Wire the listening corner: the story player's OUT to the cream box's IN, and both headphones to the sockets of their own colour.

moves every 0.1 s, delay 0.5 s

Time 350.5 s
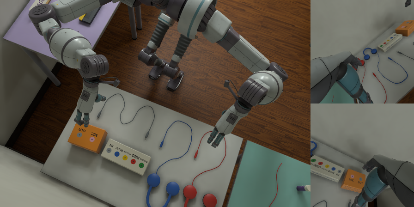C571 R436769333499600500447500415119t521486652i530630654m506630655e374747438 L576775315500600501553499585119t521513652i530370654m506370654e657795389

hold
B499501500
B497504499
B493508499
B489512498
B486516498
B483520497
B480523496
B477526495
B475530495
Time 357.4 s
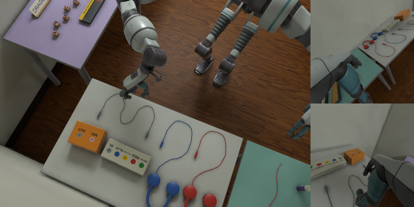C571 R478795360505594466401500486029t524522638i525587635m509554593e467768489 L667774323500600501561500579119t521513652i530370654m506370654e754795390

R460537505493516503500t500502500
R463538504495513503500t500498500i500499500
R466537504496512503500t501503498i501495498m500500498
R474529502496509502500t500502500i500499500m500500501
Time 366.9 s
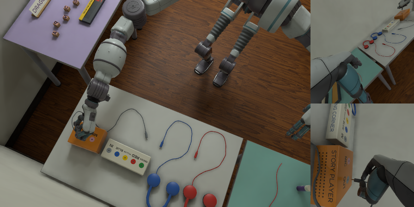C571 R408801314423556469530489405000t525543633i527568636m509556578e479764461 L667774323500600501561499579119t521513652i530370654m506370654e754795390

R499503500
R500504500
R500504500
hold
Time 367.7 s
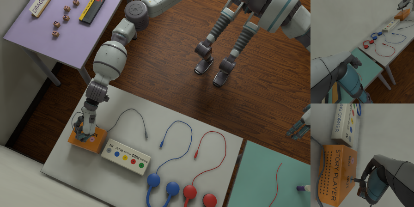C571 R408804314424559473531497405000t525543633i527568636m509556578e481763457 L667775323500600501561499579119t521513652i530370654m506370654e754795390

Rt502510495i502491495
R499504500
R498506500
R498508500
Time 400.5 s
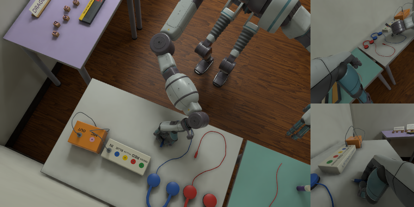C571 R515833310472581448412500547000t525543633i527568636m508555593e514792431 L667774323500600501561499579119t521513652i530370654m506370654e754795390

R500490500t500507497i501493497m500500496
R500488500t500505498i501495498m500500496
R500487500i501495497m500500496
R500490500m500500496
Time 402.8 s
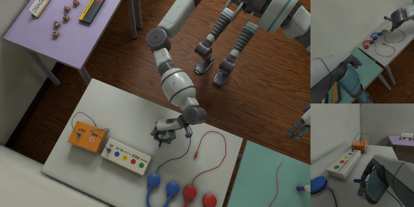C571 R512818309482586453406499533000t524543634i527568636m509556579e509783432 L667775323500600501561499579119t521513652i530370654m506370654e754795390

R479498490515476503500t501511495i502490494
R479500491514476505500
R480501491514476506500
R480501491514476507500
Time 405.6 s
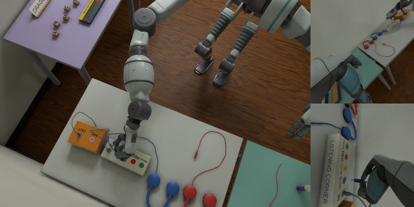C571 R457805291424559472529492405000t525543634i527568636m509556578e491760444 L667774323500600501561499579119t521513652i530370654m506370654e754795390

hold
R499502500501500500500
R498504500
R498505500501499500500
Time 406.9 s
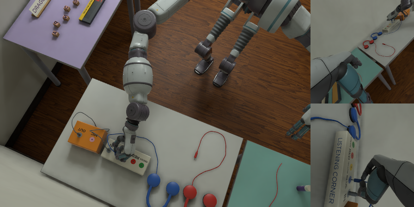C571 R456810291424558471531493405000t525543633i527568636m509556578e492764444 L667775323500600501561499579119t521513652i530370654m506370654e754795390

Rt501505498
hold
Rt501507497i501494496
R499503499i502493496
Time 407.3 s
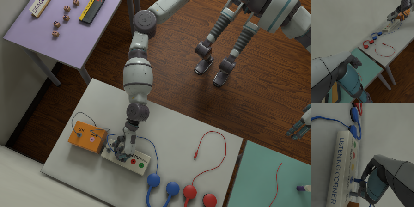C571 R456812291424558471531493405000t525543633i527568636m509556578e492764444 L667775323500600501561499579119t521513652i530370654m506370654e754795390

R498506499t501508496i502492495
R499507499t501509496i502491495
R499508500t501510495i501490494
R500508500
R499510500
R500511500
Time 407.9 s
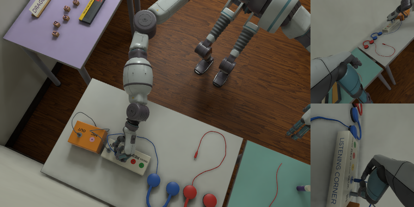C571 R456812291424558471531493405000t525543633i527568636m509556578e492764444 L667774323500600501561499579119t521513652i530370654m506370654e754795390

R499511500
hold
hold
hold
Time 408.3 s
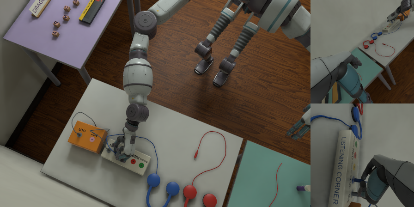C571 R455814291424558471531493405000t524543633i527568636m509556578e492765444 L667774324500600501561500579119t521513652i530370654m506370654e754795390

R499506500
R499503500
R500501499
R500500500
R500499500
R500498500
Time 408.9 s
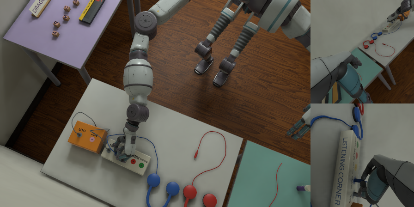C571 R456815291424558470531493405000t524543633i527568636m509556578e492766444 L667774324500600501561500579119t521513652i530370654m506370654e754795390

hold
R500498500t503508497i502493497
Rt503505498i501495498
Rt502505498
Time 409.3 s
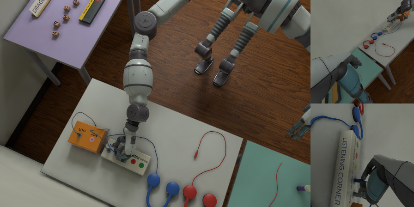C571 R456815291424558471531493405000t524543633i527568636m509556578e492766444 L667775323500600501561499579119t521513652i530370654m506370654e754795390

hold
hold
R500501500t500503499i500498499
R500502500t501500500i501500500
Rt500499500i500501500
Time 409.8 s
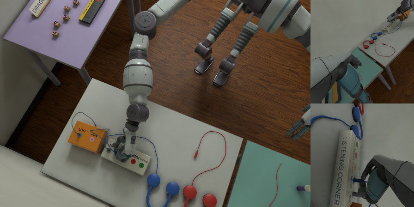C571 R456814291424558471531493405000t525543634i528567636m509556578e492766444 L667774323500600501561499579119t521513652i530370654m506370654e754795390

Ri500501500
R501502500t500498500i500502500
R501501500t500498500i500502500
R503499501t500494500i499506500m500500501
R507496502t499493500i498510500m500499506
R514492504t499493500i498510500m500499507
R521488507501501499500t499497499i499506499m500500507
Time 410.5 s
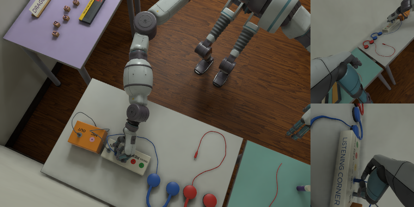C571 R456815291424558471531493405000t525542634i528568636m509556578e492766444 L667775323500600501561499579119t521513652i530370654m506370654e754795390

R528485508501504497500t500500499m500500507e496489503
R533485507502508495500t500502500m500500506e502488496
R535489504503514491500m500499505e512491485
R535493501503519487500e520494478
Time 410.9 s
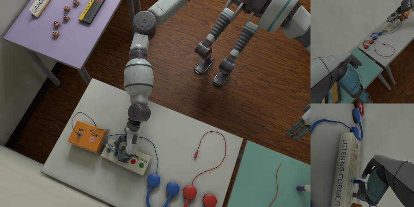C571 R458814291424558471531493405010t525536634i526577636m509555582e491766444 L667775323500600501561499579119t521513652i530370654m506370654e754795390

R534496501502523485500e524495475
R533498501502524484500e527497474
R532498501500524484500e527498474
R531498502499524484500e525499478
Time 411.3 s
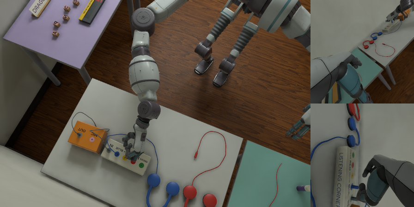C571 R470808295425563478523493403012t524535633i526581635m509555591e490762446 L667774323500600501561499579119t521513652i530370654m506370654e754795390

R530498503497524484500e522500482
R529499503496524484500e520501484
R528499503494524485500e517502487
R529500504493523486500e513504490
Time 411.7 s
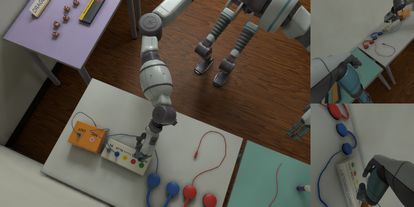C571 R484807297438578501491494401011t524536633i526581635m509554592e499760437 L667775323500600501561499579119t521513652i530370654m506370654e754795390

R529498504492523487500e510504493
R529499505491524488500e508505495
R529500506490524489500
R530500506489523490500
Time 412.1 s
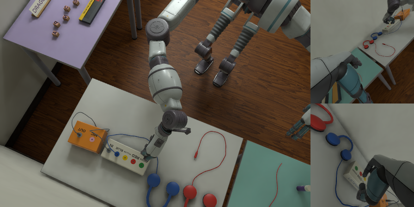C571 R498807299461591514456495410011t524536633i526581635m509554592e508760429 L667775323500600501561499579119t521513652i530370654m506370654e754795390

R530500506488523490500
R530500506487524491500
R531501507487524493500
R532501507486524494500e507514497
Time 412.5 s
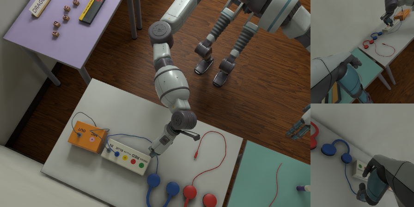C571 R511807301484598511428496431011t524536633i526581635m509554592e512762426 L667775323500600501561499579119t521513652i530370654m506370654e754795390

R532501507485524495500e508514497
R532501507485524497500
R534504507485523498500e515513492
R536509507485523500500e517505490
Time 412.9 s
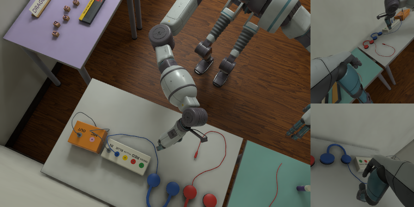C571 R524807303499600495408497460011t524536633i526581635m509554592e513768426 L667774323500600501561499579119t521513652i530370654m506370654e754795390

R538519507486523501500e519497488
R541529507487522502500e524494485
R542537507487522503500e531497482
R540538506488520504500e537508483
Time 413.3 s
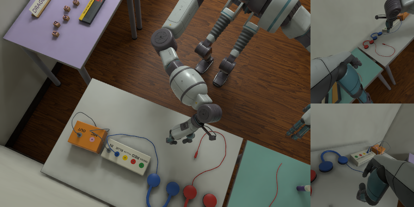C571 R538807305500596473400499495011t524536633i526581635m509554592e516775425 L667774323500600501561499579119t521513652i530370654m506370654e754795390

R531531505491516504500e535516487
R522522503494511502500
R511511502
R503503501500502500500
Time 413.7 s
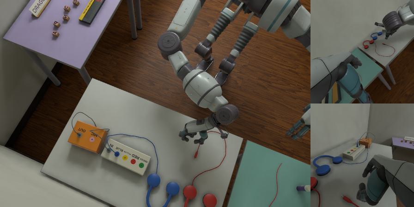C571 R553815308487588455404499527011t524536633i526581635m509554592e524775421 L667775323500600501561499579119t521513652i530370654m506370654e754795390

hold
hold
R497503492500499500500
R494505483
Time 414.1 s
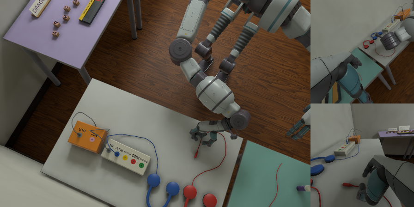C571 R564827309473581448412500547011t524536633i526581635m509554592e537780415 L667775323500600501561499579119t521513652i530370654m506370654e754795390

R492507476
R492509473e520496492
R493512478499499501500
R495512486
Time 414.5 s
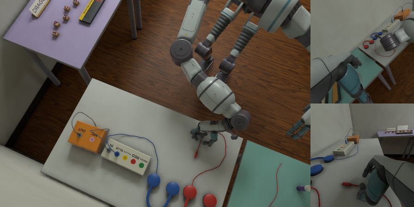C571 R565827309472581448412500547011t524536633i526581635m509554592e538781415 L667775323500600501561499579119t521513652i530370654m506370654e754795390

R497510494
R499507498500500500500
hold
hold
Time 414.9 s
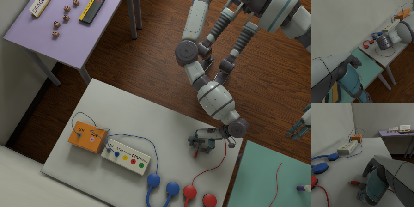C571 R561830299472581449412500547011t524536633i526581635m509554592e545780412 L667775323500600501561499579119t521513652i530370654m506370654e754795390

Rt498499500
hold
Rt498500500i500499500
Rt499504501i501496501
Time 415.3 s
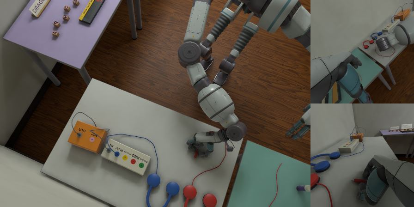C571 R560834297472581448412500547011t525536633i526581635m509554592e548781412 L667774323500600501561499579119t521513652i530370654m506370654e754795390

hold
Ri500495500
Ri500495500
Rt499502500i501495500
Rt499503500i501495500
Rt499503500i501495500
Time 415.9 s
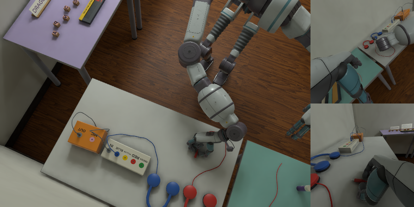C571 R560834297472581448411500547008t525538633i526578636m509554592e548782412 L667774323500600501561499579119t521513652i530370654m506370654e754795390

Rt498504500i500495500
Rt498504500i500495500
Rt499499500i500499499
Rt499503498i501497497m500500499
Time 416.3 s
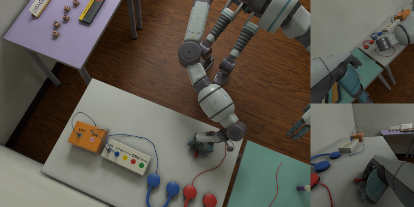C571 R560834297472581448411500546002t526541633i527572636m509554592e548782412 L667774323500600501561499579119t521513652i530370654m506370654e754795390

Rt500507496i502493495m500500496
Rt500509496i502491495
Rm500500496
R500499500t500510496m500500496
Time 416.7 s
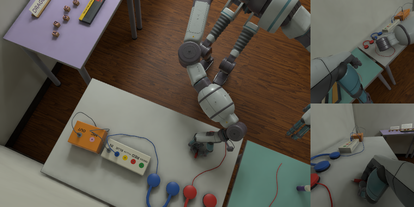C571 R560833297472581448411500547000t525543634i527568636m509554592e548782412 L667774323500600501561499579119t521513652i530370654m506370654e754795390

R500496500m500500496
R500492500t500508496i501492496m500500496
R500489500t500505498i500495498m500500496
R500487500t500504498m500500496
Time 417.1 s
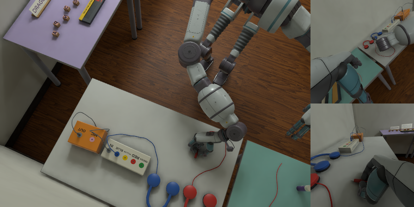C571 R560834297472581448411500547000t525543633i528568635m509554589e548782412 L667774323500600501561499579119t521513652i530370654m506370654e754795390

R500488500m500500496
R500493500m500501497
Ri501496498
hold
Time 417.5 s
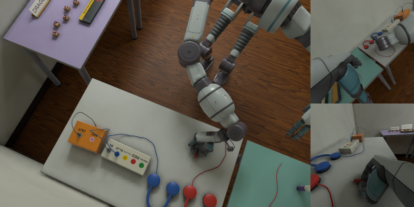C571 R560832297472581448411499546000t525543633i528568636m509554584e548781412 L667775323500600501561499579119t521513652i530370654m506370654e754795390

hold
R496491499502496499500
R490480498505491498500e480483503
R482465496508485497500t501505498e469472506
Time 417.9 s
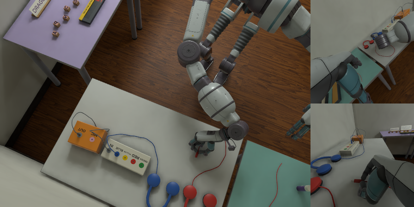C571 R560828297472581448411499547000t525543633i527567636m509555579e547779411 L667774323500600501561499579119t521513652i530370654m506370654e754795390

R476456496512480496500e464467509
R473451495514477496500t501506497i501495497e464465511
R473454494514475497500t501507497i501494497e469459509
R473467493514475499500t501508496i501493496e474459511
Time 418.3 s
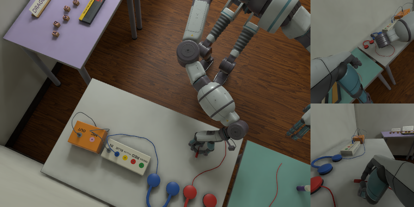C571 R560825296475582449410499543000t525543633i528567636m509555579e546778412 L667775323500600501561499579119t521513652i530370654m506370654e754795390

R472479493514475501500t501509496i501492495e481469508
R472491493515476502500t502510496i502491495e487483508
R471497492515476503500e492490505
R473500492514475504500e494493504
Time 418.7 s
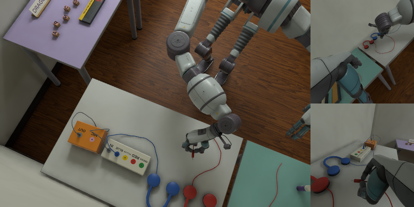C571 R551808295492591460401498515000t525543633i528567636m509555579e533765415 L667775323500600501561499579119t521513652i530370654m506370654e754795390

R474500492513475506500t501510495e497499502
R474500493512476507500
R474501493511476508500
R474501493510476510500
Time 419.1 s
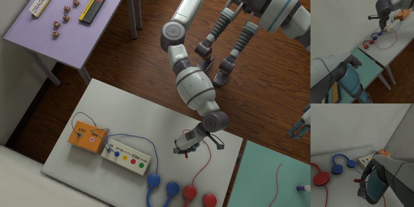C571 R540801293501598480402497479000t525543633i528568636m509555579e525752418 L667775323500600501561499579119t521513652i530370654m506370654e754795390

R474501494510476511500
R475501494509476511500
R475501495508476512500
R476501496507476513500e490496506
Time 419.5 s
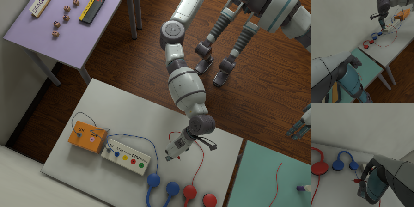C571 R528800290496600499416497446000t525543634i528568636m509555579e524751418 L667774323500600501561499579119t521513652i530370654m506370654e754795390

R475501496506476514500
R475501496504476514500
R476502497503477514500
R475503498502477514500
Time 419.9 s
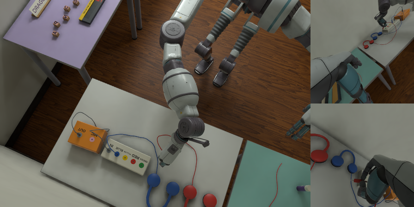C571 R517800288479597510441495419000t525543634i528568636m509555579e524750419 L667775323500600501561499579119t521513652i530370654m506370654e754795390

R476502498501476514500
R475502498499476514500e472501520
R475502498498477514500e474500519
R476503499497480512500
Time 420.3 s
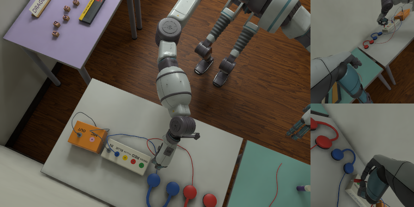C571 R506800286457590506473494404000t525543634i528568636m509555579e519749421 L667775323500600501561499579119t521513652i530370654m506370654e754795390

R477504499497482510500
R479505499496484509500
R479504499496485508500
R480505500496487507500
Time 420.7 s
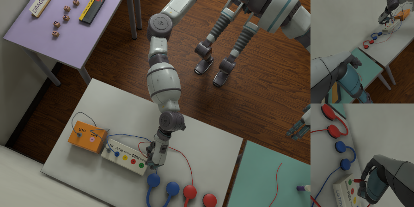C571 R495801284439579489509493401000t525543634i528568636m509555579e509750428 L667775323500600501561499579119t521513652i530370654m506370654e754795390

R482506499496488506500
R487510499497490505500t502509496i501492496
R490512500498494503500t501506497i500495497m500501500
R495511500499497502500t502505498i500496498
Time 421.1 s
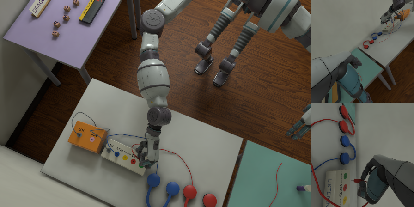C571 R485802283433568469535492406000t525543634i528568636m509555579e500752435 L667775323500600501561499579119t521513652i530370654m506370654e754795390

R499508500
R501504499
R500502500t500505497
hold
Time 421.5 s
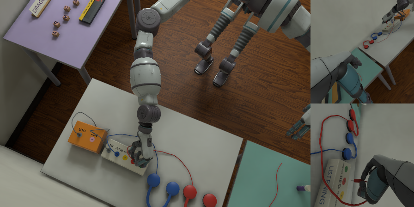C571 R478805282434560456550491414000t525543634i528568636m509555579e495755440 L667774323500600501561499579119t521513652i530370654m506370654e754795390

hold
hold
hold
hold
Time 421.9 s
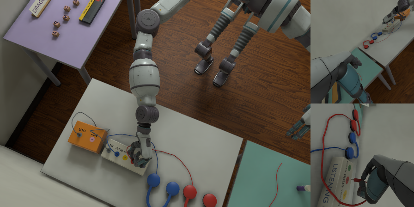C571 R478808281434559454551492414000t526543634i528568636m509556579e495758440 L667775323500600501561499579119t521513652i530370654m506370654e754795390

hold
R499502500e501496498
R498504500e501498499
R498504500
R499505500
R500505500
